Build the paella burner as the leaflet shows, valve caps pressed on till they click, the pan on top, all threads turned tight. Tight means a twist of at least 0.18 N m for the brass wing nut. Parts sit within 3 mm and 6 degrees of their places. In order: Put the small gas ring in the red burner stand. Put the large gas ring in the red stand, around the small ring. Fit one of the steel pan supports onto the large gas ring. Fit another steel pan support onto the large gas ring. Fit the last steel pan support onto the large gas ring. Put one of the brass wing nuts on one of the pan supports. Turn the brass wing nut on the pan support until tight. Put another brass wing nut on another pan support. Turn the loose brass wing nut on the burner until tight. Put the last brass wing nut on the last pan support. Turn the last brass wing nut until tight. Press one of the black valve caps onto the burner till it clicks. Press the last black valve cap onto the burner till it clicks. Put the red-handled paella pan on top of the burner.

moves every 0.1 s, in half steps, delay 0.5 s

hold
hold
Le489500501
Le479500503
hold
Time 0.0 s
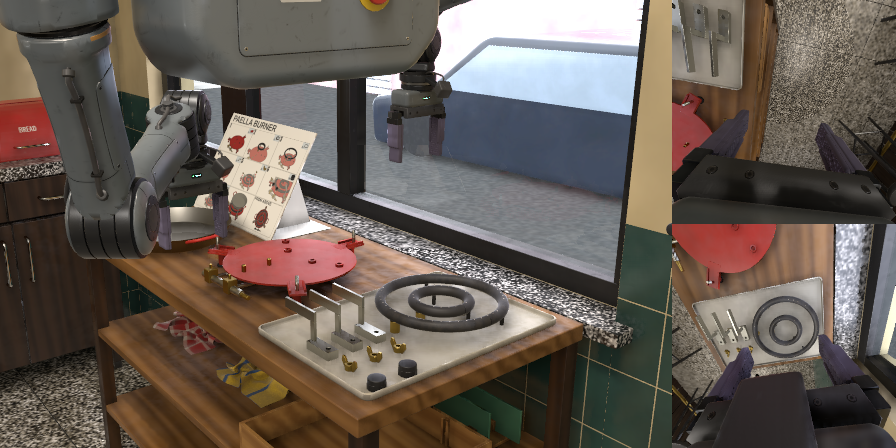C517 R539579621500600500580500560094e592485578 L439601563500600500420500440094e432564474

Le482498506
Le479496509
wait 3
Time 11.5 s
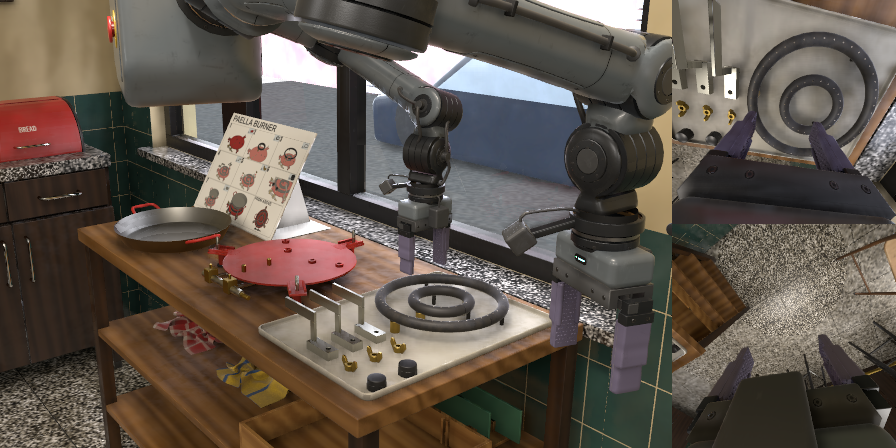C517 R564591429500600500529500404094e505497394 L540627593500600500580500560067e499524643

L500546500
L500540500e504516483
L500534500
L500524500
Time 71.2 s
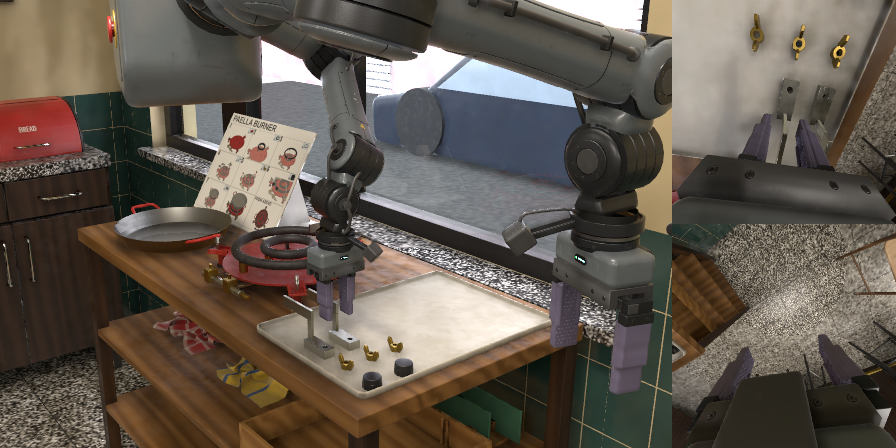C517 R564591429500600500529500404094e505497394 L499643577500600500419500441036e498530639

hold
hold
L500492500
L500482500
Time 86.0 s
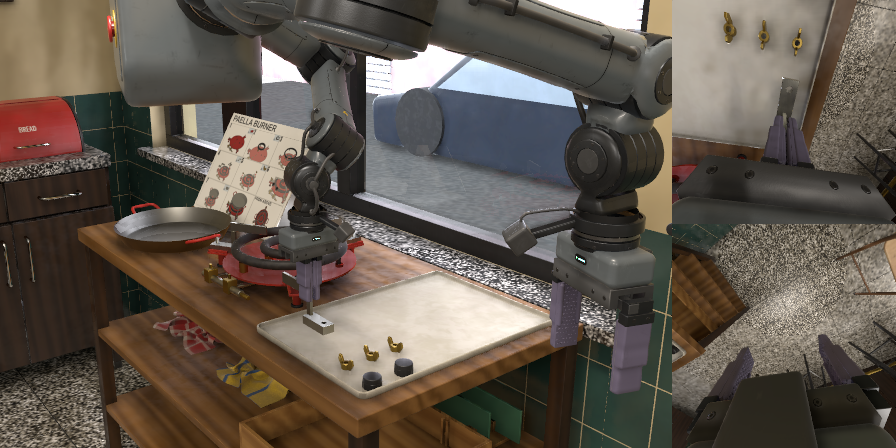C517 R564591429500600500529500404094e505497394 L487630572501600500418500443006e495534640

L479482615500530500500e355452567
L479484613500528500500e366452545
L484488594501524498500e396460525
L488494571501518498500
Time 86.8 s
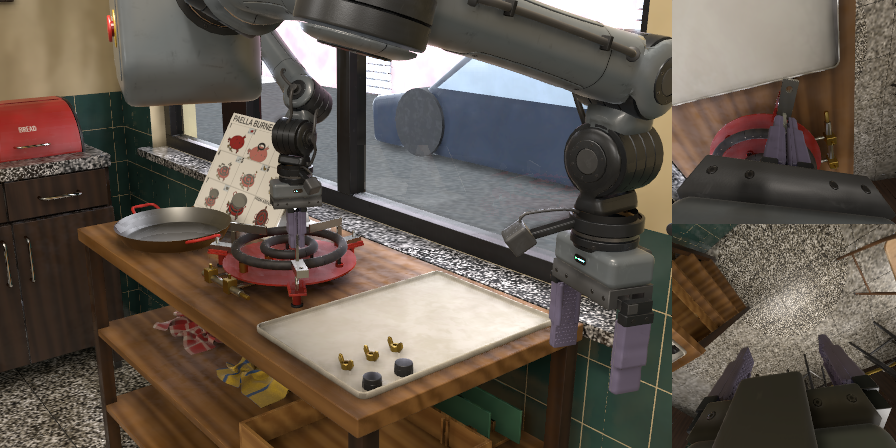C517 R564591429500600500529500404094e505497394 L480622619500600500402500480006e453511673

L500504500
hold
hold
hold
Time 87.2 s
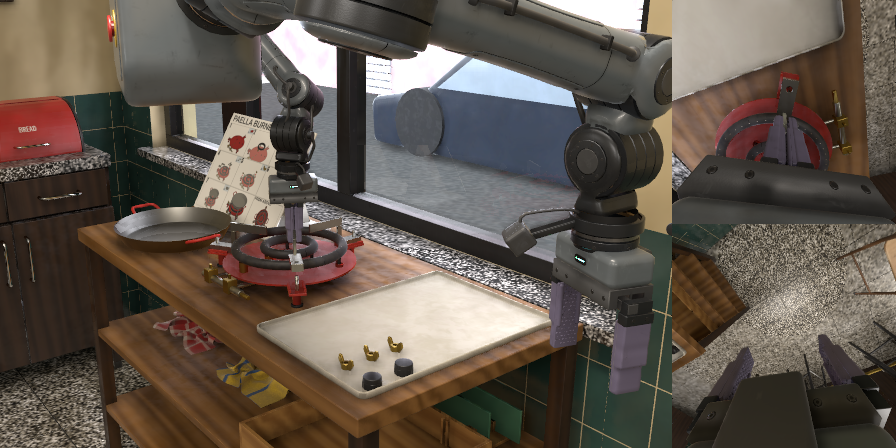C517 R564591429500600500529500404094e505497394 L478623626500600500401500487006e443507675

hold
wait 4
L500500500
L500502500502500501500
L500506500
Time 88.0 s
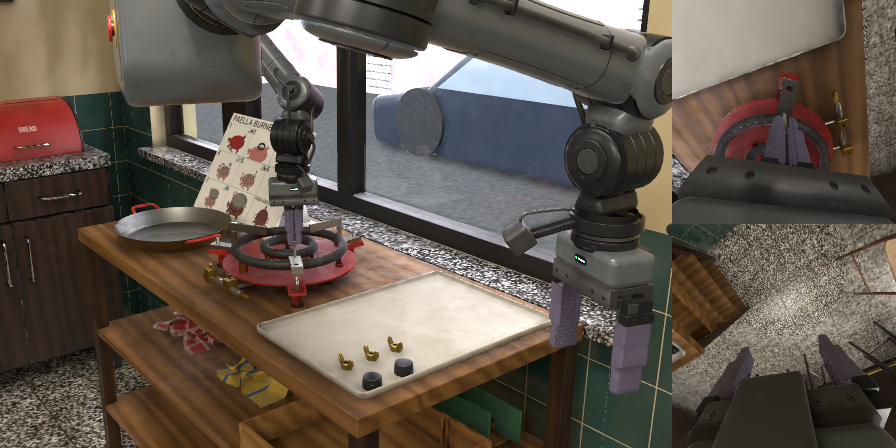C517 R564591429500600500529500404094e505497394 L478624626500600500401500487006e443508675

L500508500
L499508502
L500508500
L500508500
L500508500
L500508500
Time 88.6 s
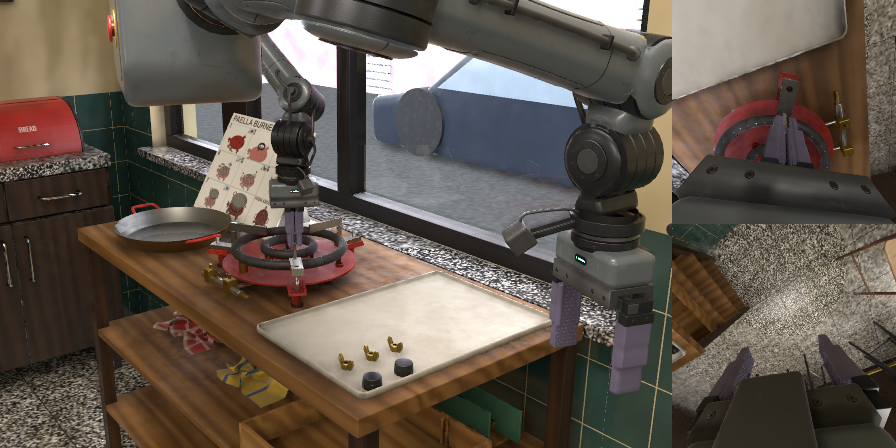C517 R564591429500600500529500404094e505497394 L479625626500600500401500487006e445509675

L500508500
L500508500
L499508502
L499508502
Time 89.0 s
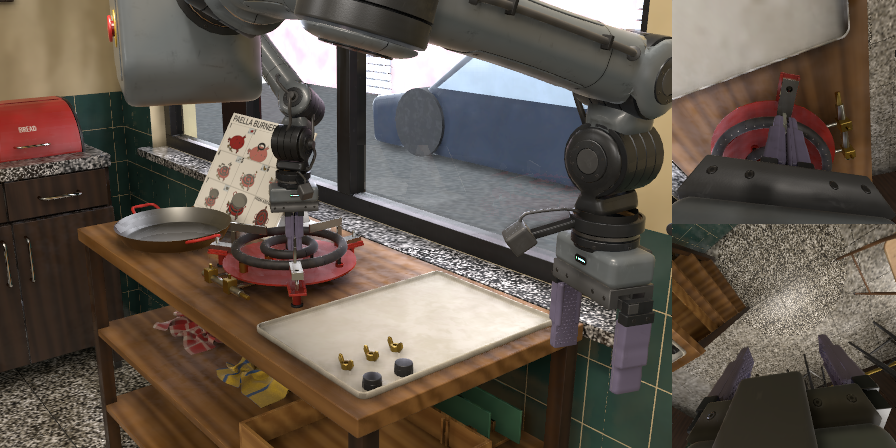C517 R564591429500600500529500404094e505497394 L478628626499600500401499487006e446510674

L500510500
L500510500
L500508500
L500508500
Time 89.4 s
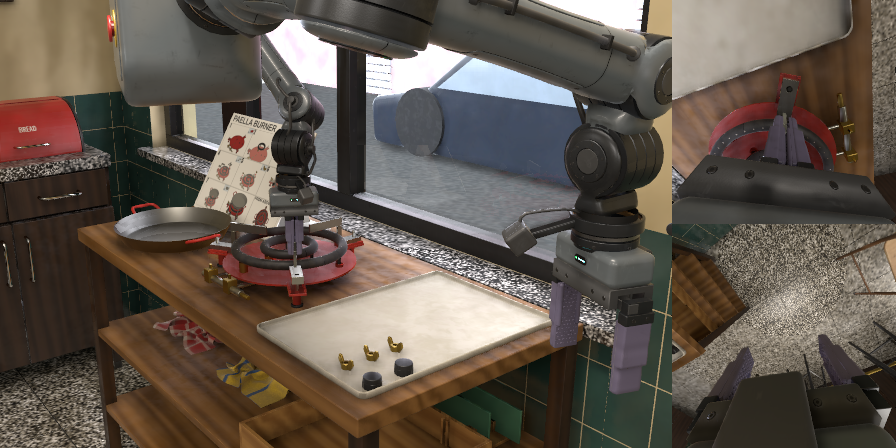C517 R564591429500600500529500404094e505497394 L478630626499600500401500487006e447511674

L500508500
L500506500
L500504500
L500504500
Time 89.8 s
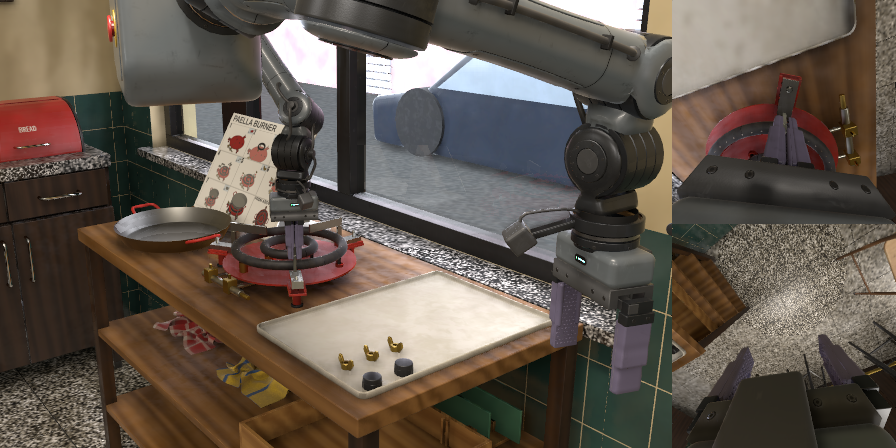C517 R564591429500600500529500404094e505497394 L478632626499600500401500487006e447512674

hold
hold
L500498500500500500500
hold
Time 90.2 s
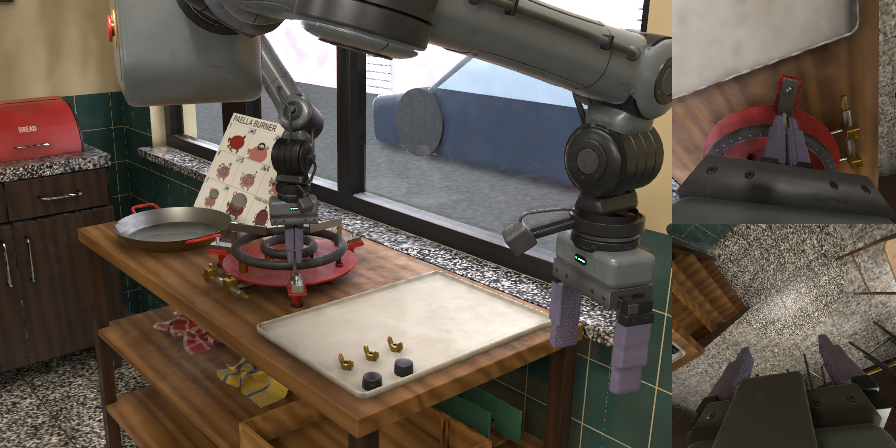C517 R564591429500600500529500404094e505497394 L478634626499600500401500487006e448513673

hold
hold
L500500500500500500524
hold
hold
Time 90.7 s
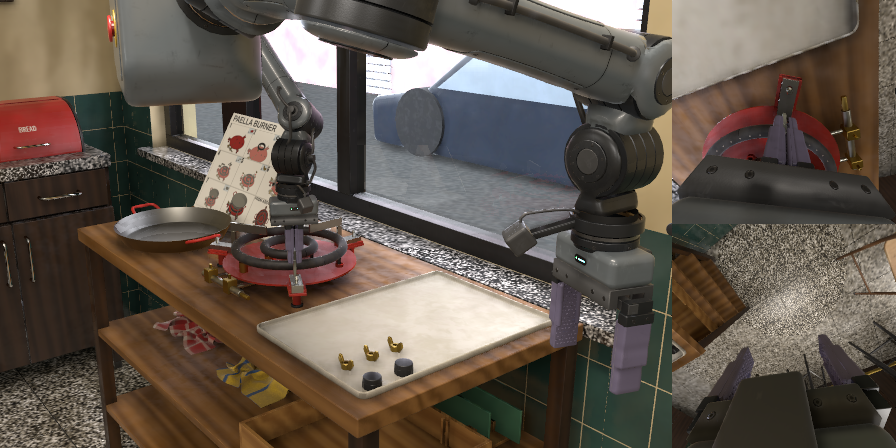C517 R564591429500600500529500404094e505497394 L478634626500600500401500487006e448513673

hold
hold
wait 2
L500498500
L500496500
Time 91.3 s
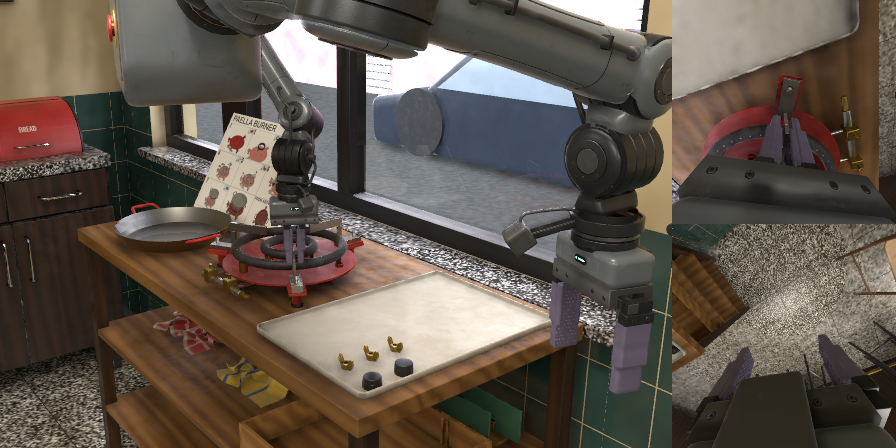C517 R564591429500600500529500404094e505497394 L478634626500600500401500487020e448513673

L502484501
L502470501
L501460498500496500500
L504456495500490500503
L513464485500472500500
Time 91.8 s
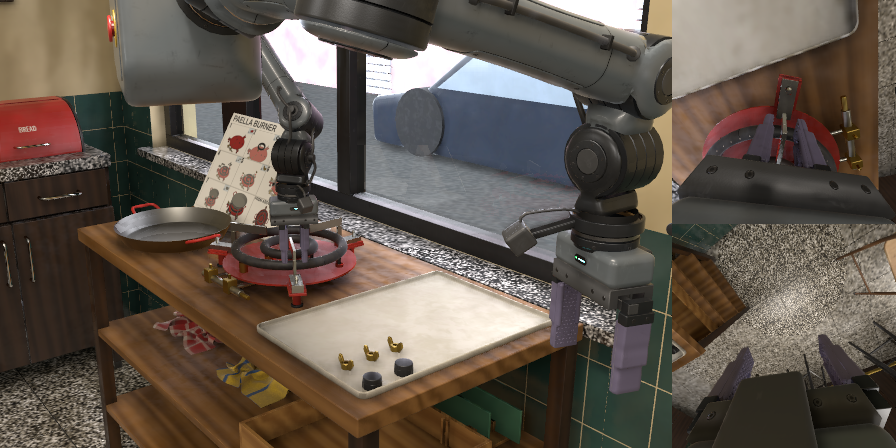C517 R564591429500600500529500404094e505497394 L478634626500600500401500487030e448513673

L520478473502448501500
L531490460500428500500
L534498453500416500500e563518487
L534500453500410500500e569520480
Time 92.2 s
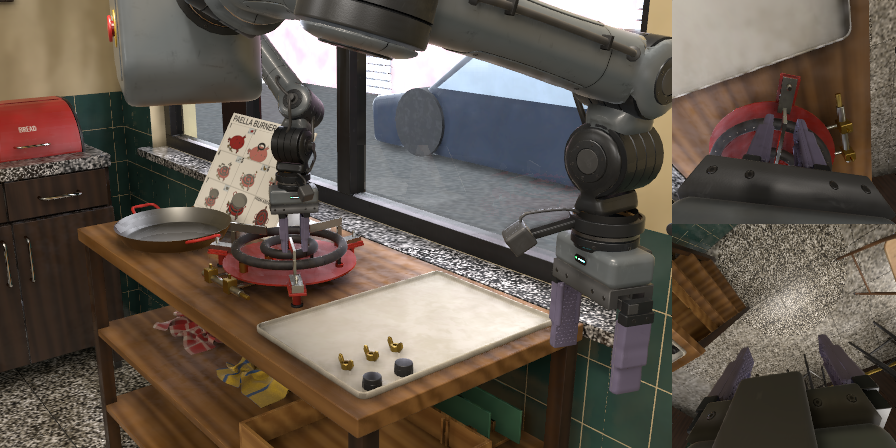C517 R564591429500600500529500404094e505497394 L479625626500600500401500484030e445509674

L537500453500408500500
L535500451500406500500
L535500451500406500500
L538500451500408500500
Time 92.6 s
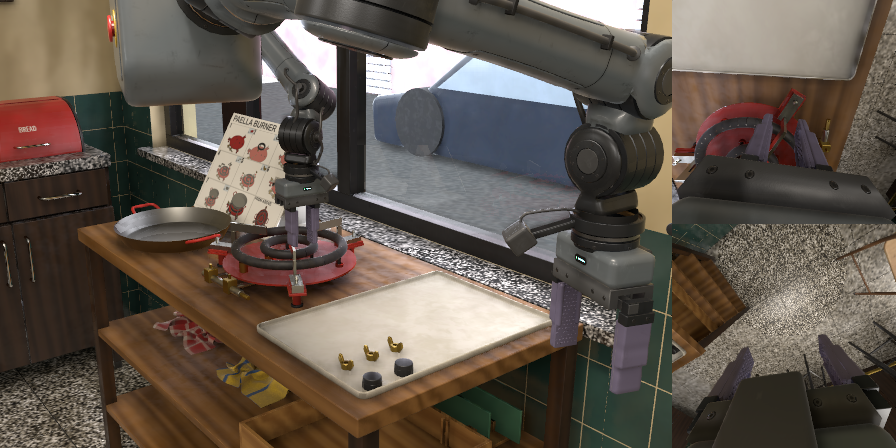C517 R564591429500600500529500404094e505497394 L484622619500600500417500445033e450511674

L537500453500408500500e557524467
L535500451500408500500e555522465
L535500451500408500500
L535500451500406500500
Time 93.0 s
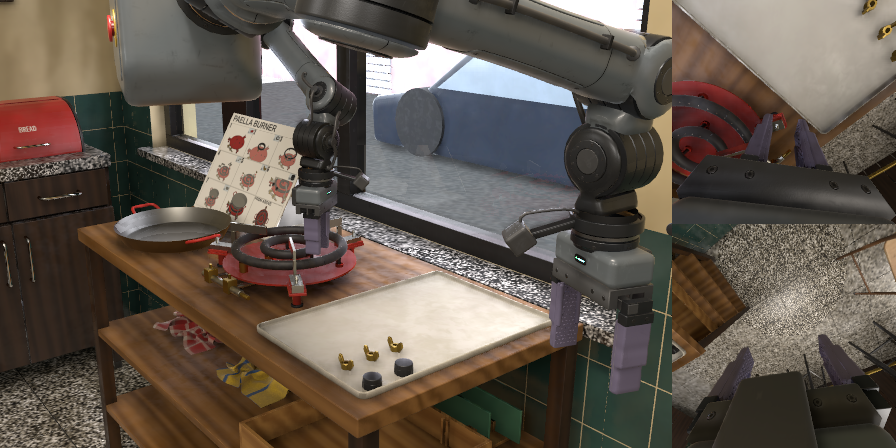C517 R564591429500600500529500404094e506497394 L492622608500600500472500404033e464516669

L537500453500406500500
L537500453500408500500
L535500451500408500500e553506456
L535500451500408500500e557496454
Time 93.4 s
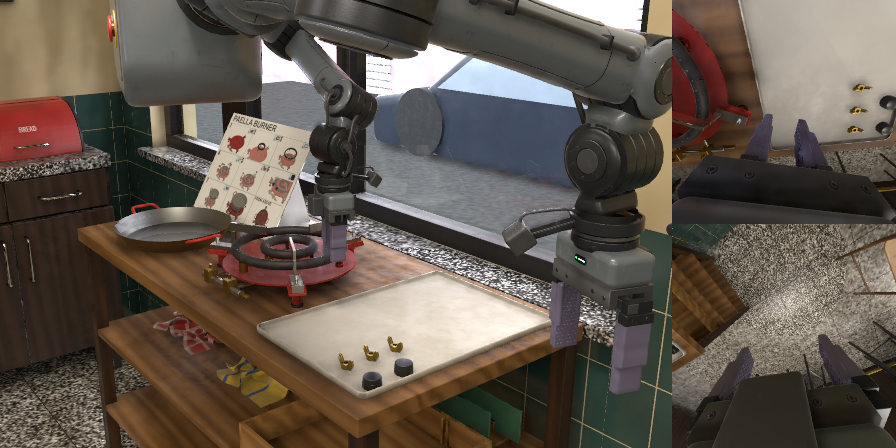C517 R564591429500600500529500404094e505497394 L501622596500600500548500412033e479523660

L540500452500408500500e555492452
L537500453500408500500e548498452
L535500451500408500500e547494450
L534510456500420500500e537504453
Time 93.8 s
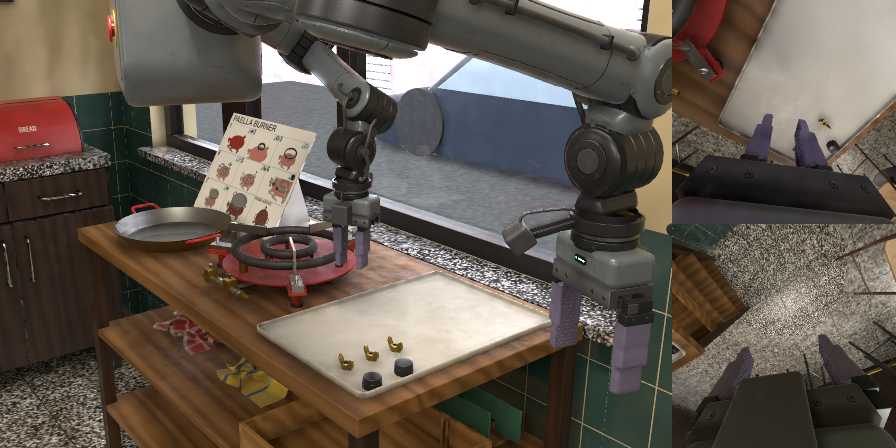C517 R564591429500600500529500404094e505497394 L508622585500600500594500465033e488527651

L533524460500438500500e522522455
L528544466500460500500e511534459
L527560473500482500500e508534460
L524564481500494500500
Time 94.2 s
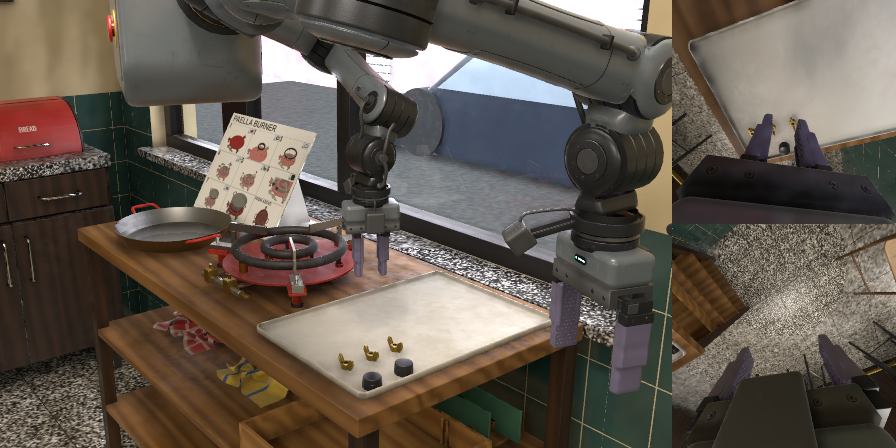C517 R564591429500600500529500404094e505497394 L517623575500600500594500533033e499526641

L518556484
L512538489e493530481
L508520494e492520491
L504510498e498506496
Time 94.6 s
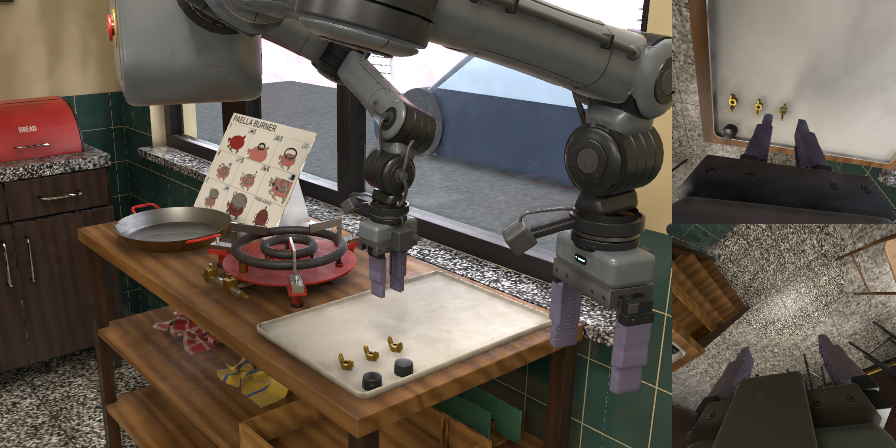C517 R564591429500600500529500404094e506497394 L523632567500600500579500562033e503532631

hold
L500500500
hold
hold
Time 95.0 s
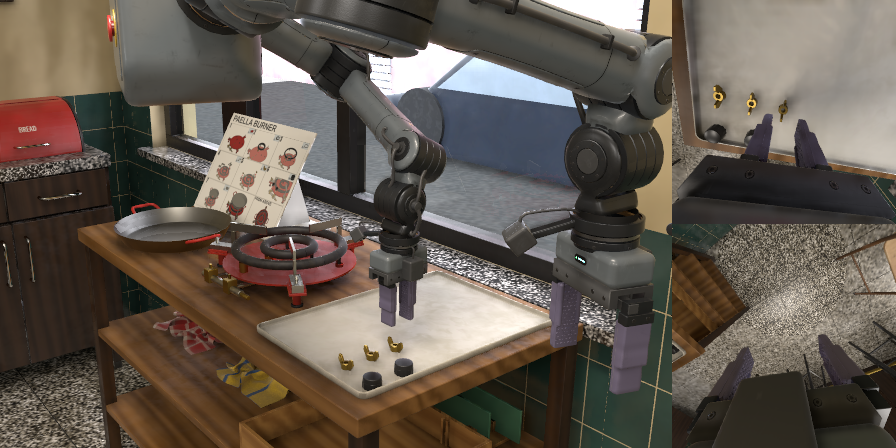C517 R564591429500600500529500404094e505497394 L526640564500600500578500562033e503537626

L500502500
L500504500
L497514500500502500500
L494524501500504500500
L494530501500506500500
L494532501
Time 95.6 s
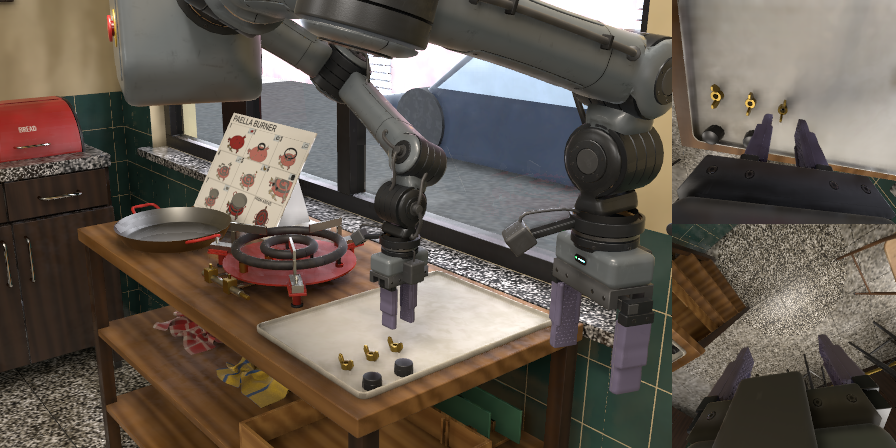C517 R564591429500600500529500404094e505497394 L527641564500600500578500562033e502538625

L497534500500502500500
L499532502
L500524500
L500514500
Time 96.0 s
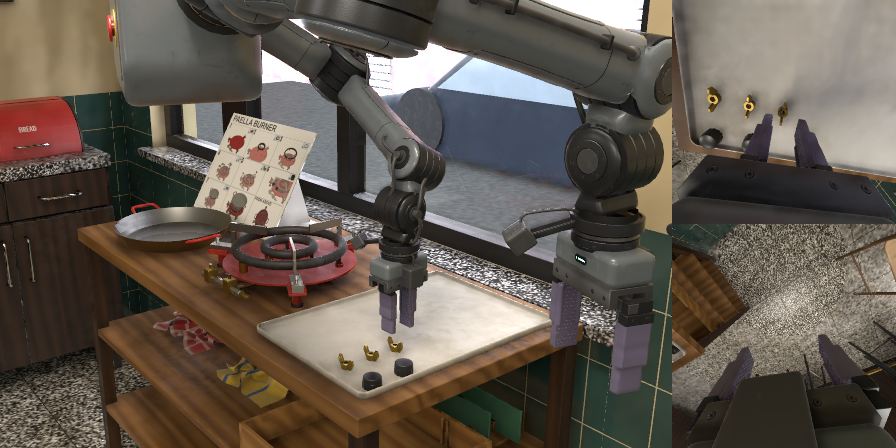C517 R564591429500600500529500404094e505497394 L526644564500600500579500561033e502540625

L500506500
hold
hold
L500500500500500500467
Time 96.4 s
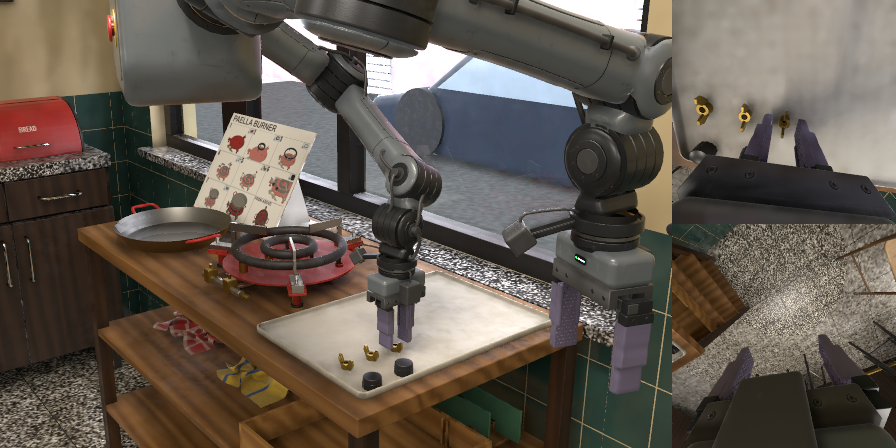C517 R564591429500600500529500404094e505497394 L525651564500600500581500559033e501543623

hold
hold
hold
hold
hold
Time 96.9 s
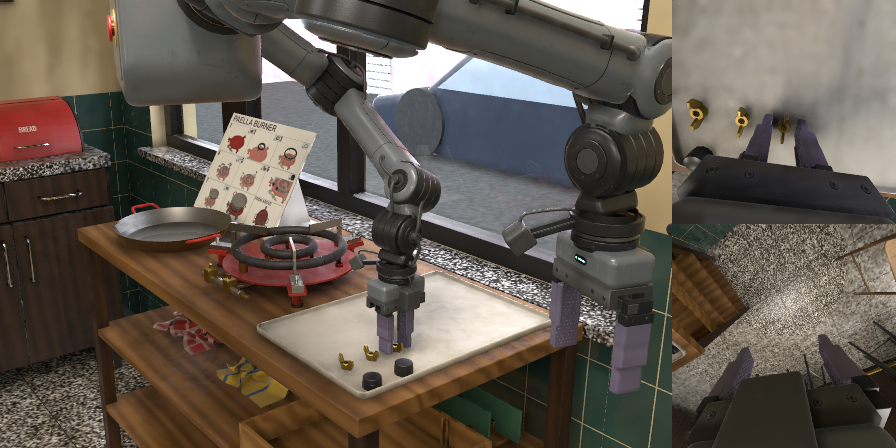C517 R564591429500600500529500404094e505497394 L525653565500600500581500559033e500544622

hold
hold
L500492500
L500480500
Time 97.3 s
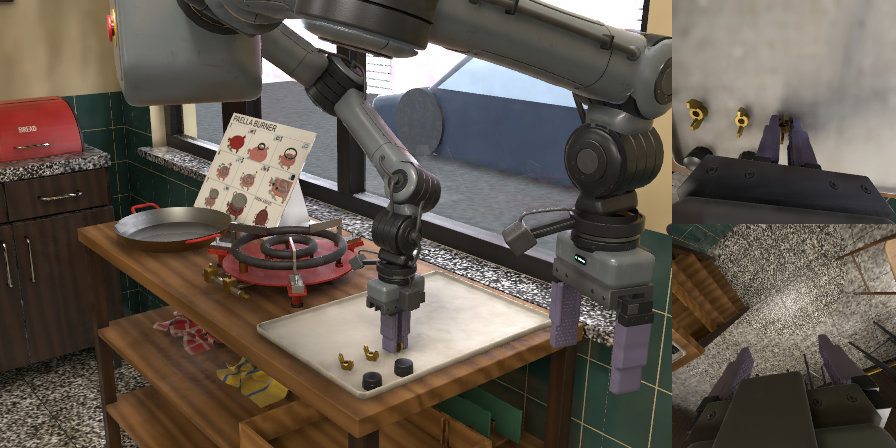C517 R564591429500600500529500404094e505497394 L525653565500600500581500559016e500544622

L502452501
L502424501e512464526
L502408504e515454528
L499406510500496500500e510454532
L495426537500490500500
L490452568500484503500
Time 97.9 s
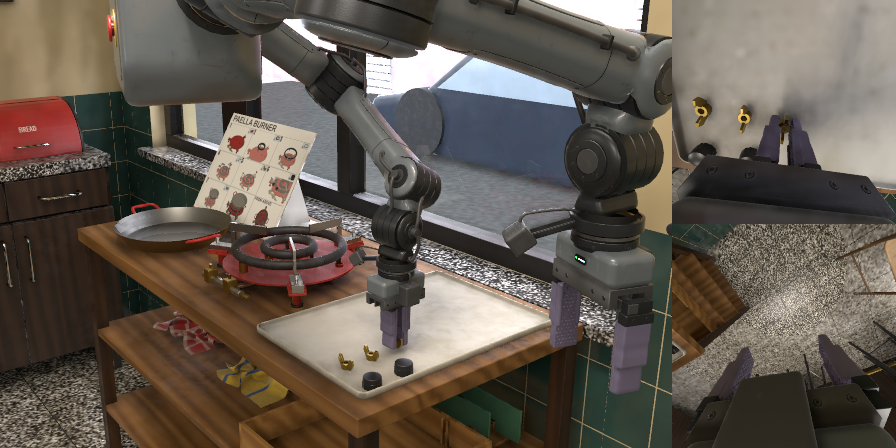C517 R564591429500600500529500404094e505497394 L525648564500600500581500559016e501542624

L486476595500476503500
L484492612500470500500
L484502619500468500500e429476584
L485502621500470500500
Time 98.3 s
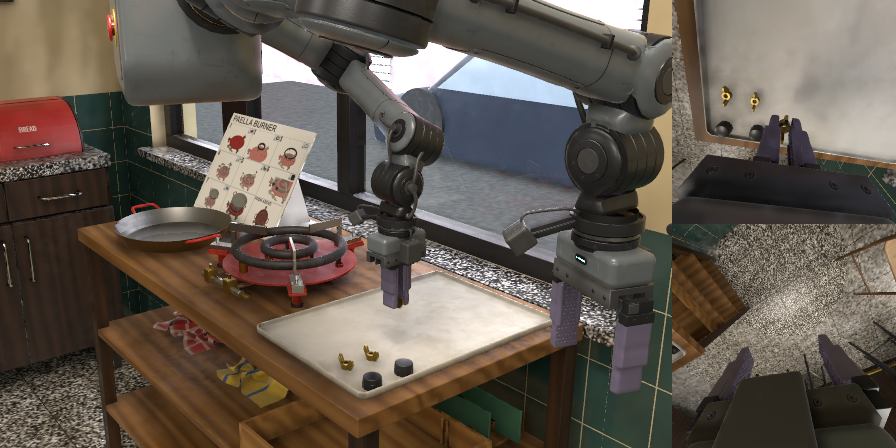C517 R564591429500600500529500404094e506497394 L525630566501600500579499561016e503534629

L485500621500470500500
L485500621500468500500
L484500622500468500500
L485500621500470500500e431472542
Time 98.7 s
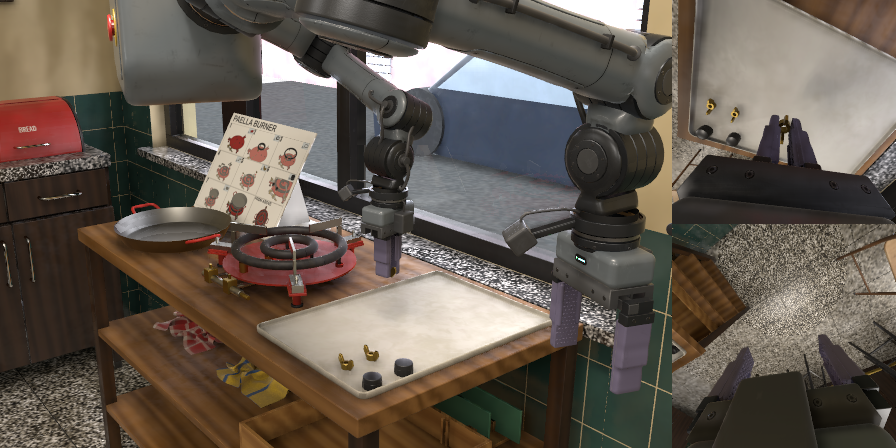C517 R564591429500600500529500404094e505497394 L522626588500600500566500575016e493529646

L485500621500470500500e438472534
L485500621500468500500e443476528
L485500621501468498500e448480522
L485500621501470498500e455482517
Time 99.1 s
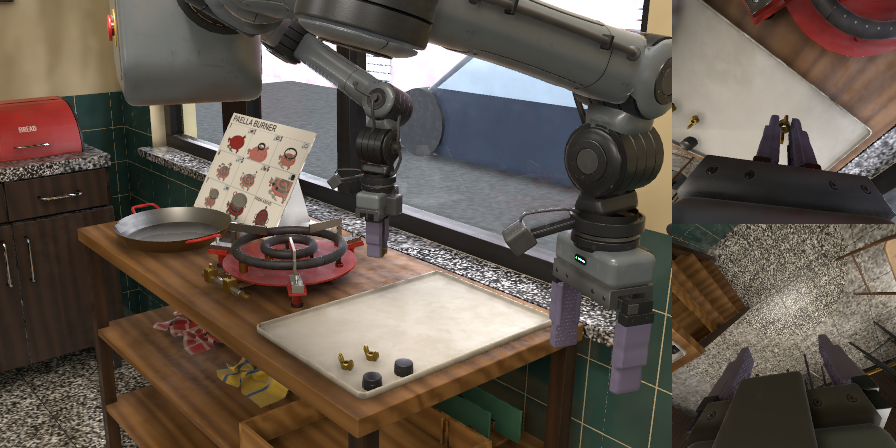C517 R564591429500600500529500404094e505497394 L520626615500600500546500589016e477523661

L485500621500470500500
L485500621500468500500
L485500621503468500500
L485502615502470501500
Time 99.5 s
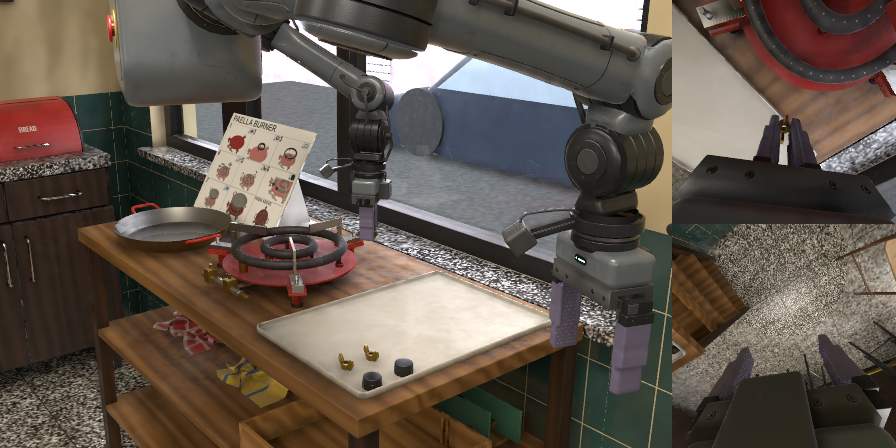C517 R564591429500600500529500404094e505497394 L516626645500600500521500598016e459516670

L486506598500474500500
L490514575501480498500
L495524543
L500530516500496500500
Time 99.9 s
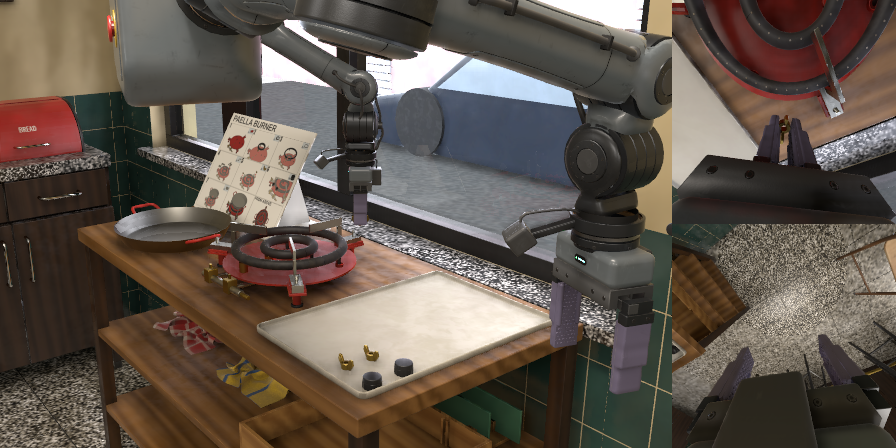C517 R564591429500600500529500404094e505497394 L513626672500600500497500600016e452514673

L500530503
L499526502
L500518500e511504496
L501508498
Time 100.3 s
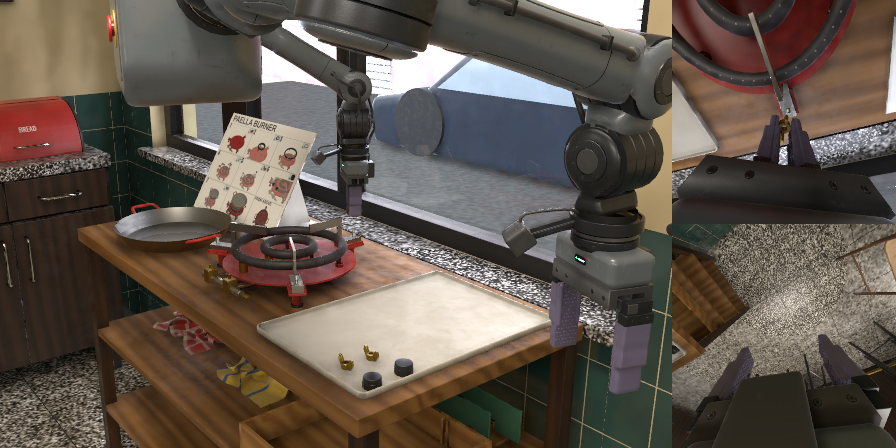C517 R564591429500600500529500404094e505497394 L511628688500600500482500598016e452515672

hold
hold
hold
hold
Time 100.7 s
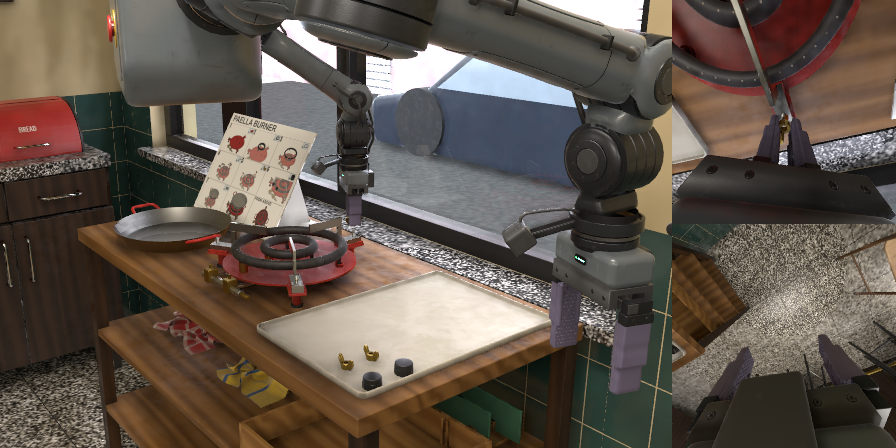C517 R564591429500600500529500404094e505497394 L510634689500600500481500598016e455519671

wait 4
L499504502
L497506500
L497508500
L498508499
L500508500
L500510500
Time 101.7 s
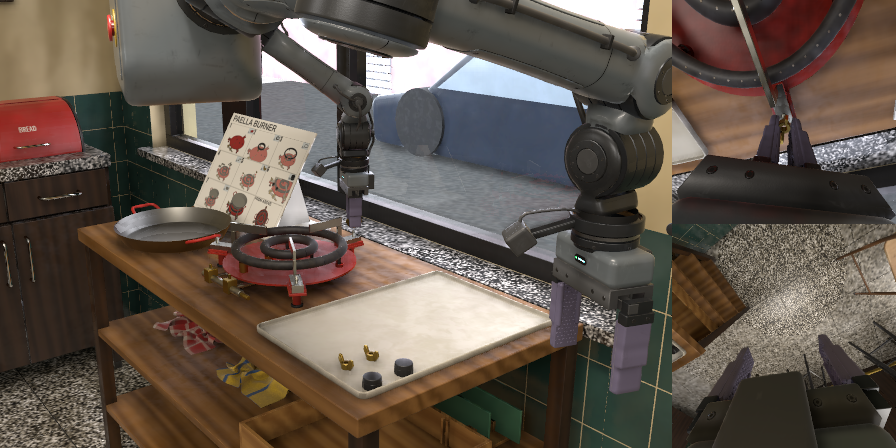C517 R564591429500600500529500404094e506497394 L511635689500600500481500598016e456518671

L500510500
L500508500
L500508500
L500508500
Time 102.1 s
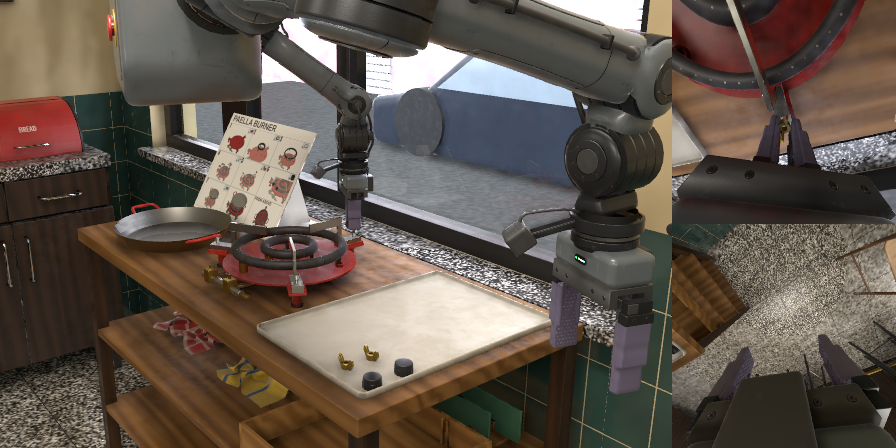C517 R564591429500600500529500404094e506497394 L510636689500600500481500598016e456519670

L500508500
L499506502
L500500500
hold
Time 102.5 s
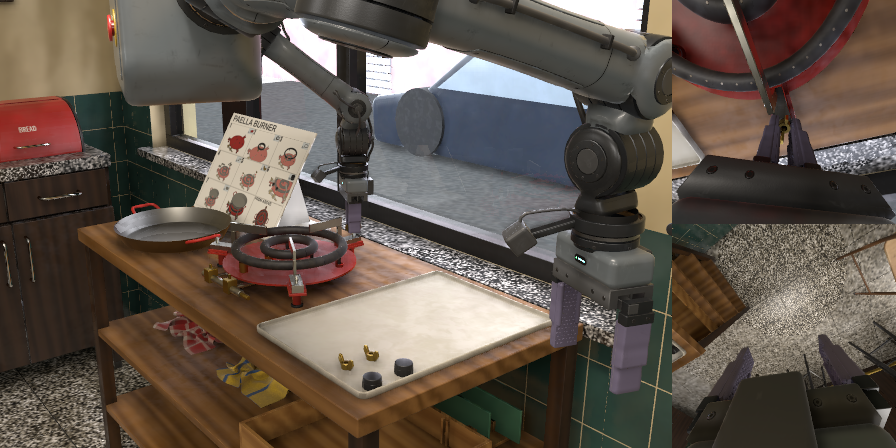C517 R564591429500600500529500404094e506497394 L510639689500600500481500598016e458521670

hold
hold
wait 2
L499500502500514500500
L499500502500532500500
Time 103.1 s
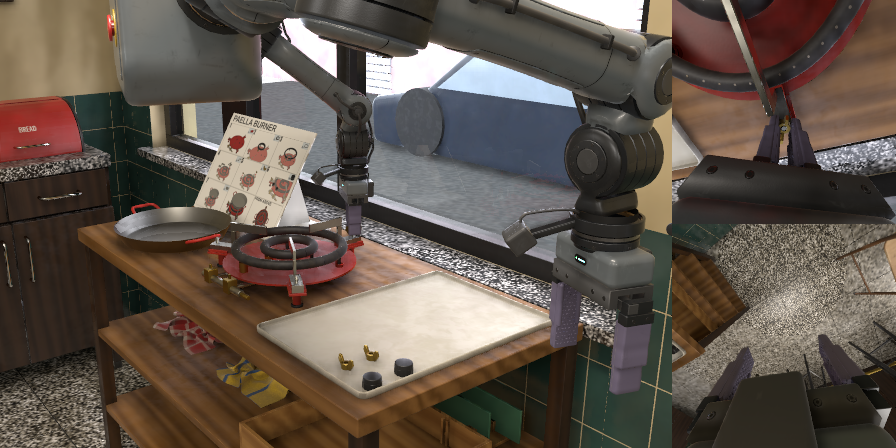C517 R564591429500600500529500404094e506497394 L510639689500600500481500598016e458521669

L499500502500564500500
L499500502500592500500
L499500502500604500500
L499502502500602500500
L499502502500580500500e513486500
L499502502502554501510
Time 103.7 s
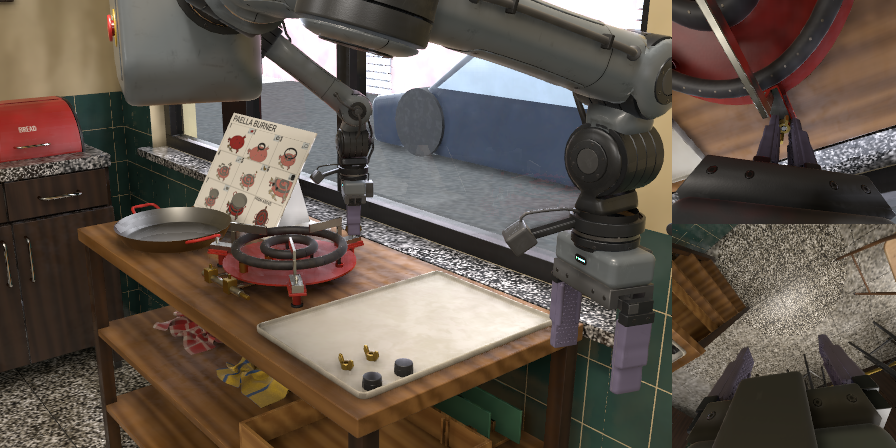C517 R564591429500600500529500404094e505497394 L510639689500600500508500600016e458520669

L497502500502526501506
L497502500500508500500
hold
L500498500
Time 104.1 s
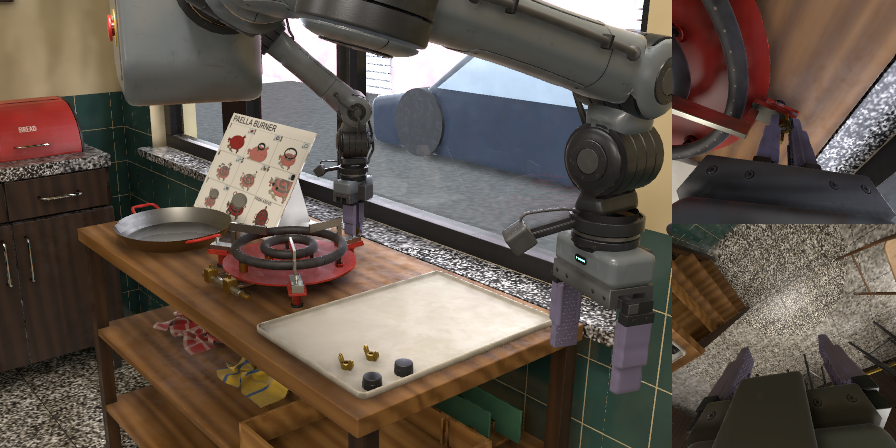C517 R564591429500600500529500404094e506497394 L510640689500600500572500570016e460518670

L503492500
L503486500
L502476501
L505470504497500503478
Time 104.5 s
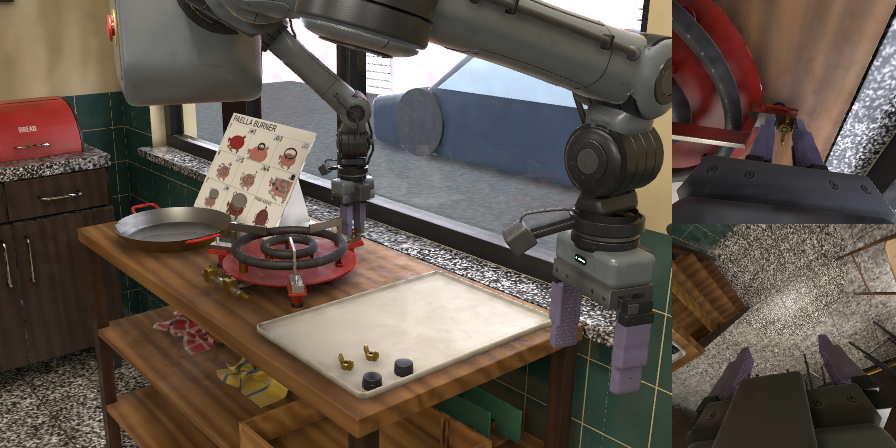C517 R564591429500600500529500404094e506497394 L510640689500600500580500560022e461517670

L514480512491500511500
L524490518487500515500
L523496514490500515500
L514498509494500510500
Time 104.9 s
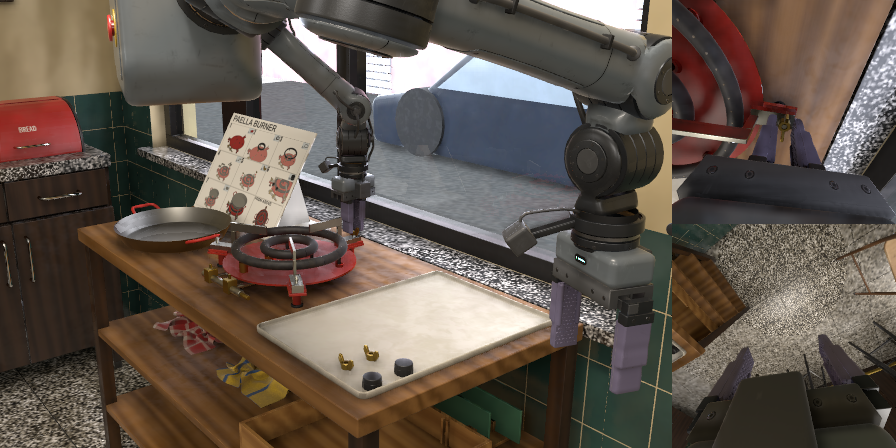C517 R564591429500600500529500404094e506497394 L510637689500600500580500561022e460515671

L505500504
hold
hold
hold
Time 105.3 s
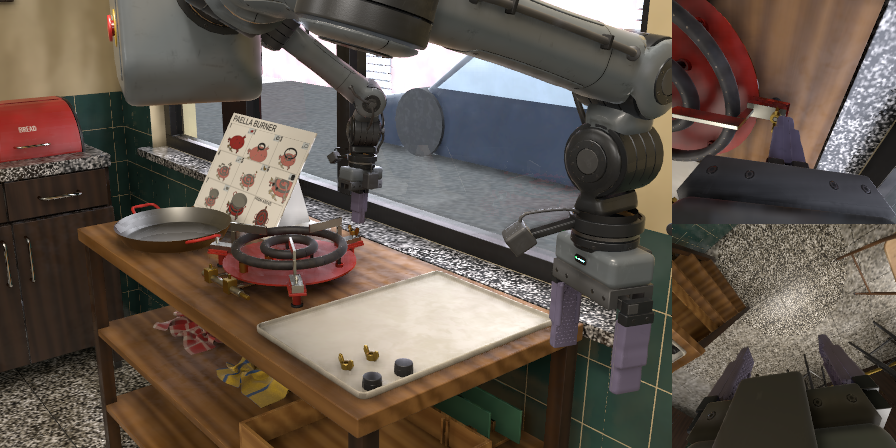C517 R564591429500600500529500404094e506497394 L514633692491599493579512560000e471518666

L505508497
L508516491
L510518482
L508514475
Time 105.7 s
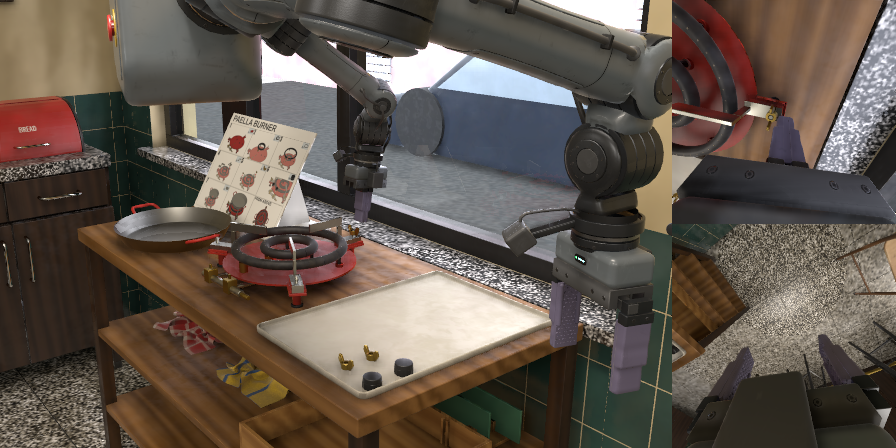C517 R564591429500600500529500404094e506497394 L515633693489599492579514560000e475519664

L503508469
L493504465500498500500
L478500471
L467500477
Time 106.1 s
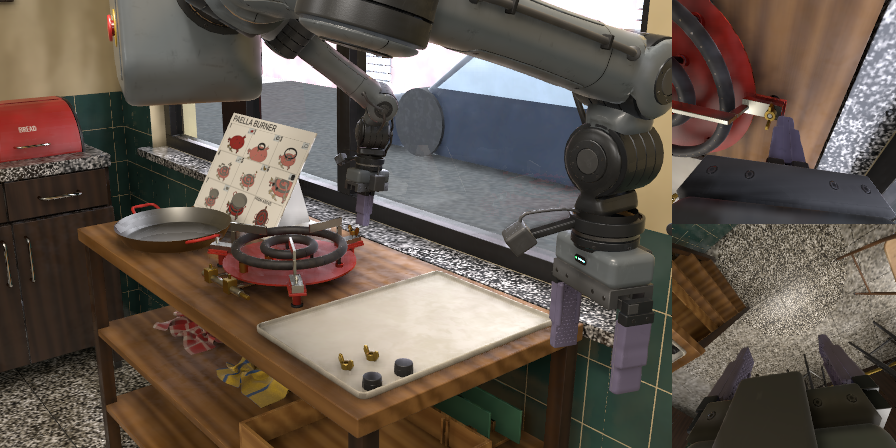C517 R564591429500600500529500404094e506497394 L516636691489599492579514560000e476520663

L458502491
L455502507
L461500525
L469500537
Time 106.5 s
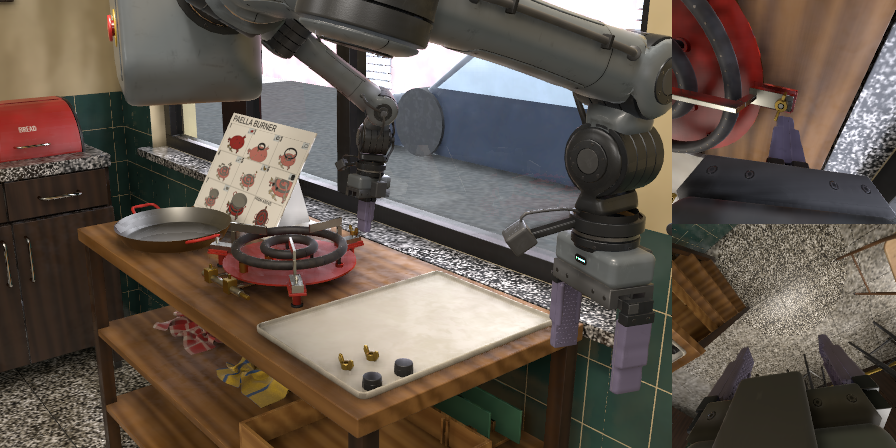C517 R564591429500600500529500404094e506497394 L516637685489599492578514560000e474520664

L483500546
L501498545
L520498535
L532500527
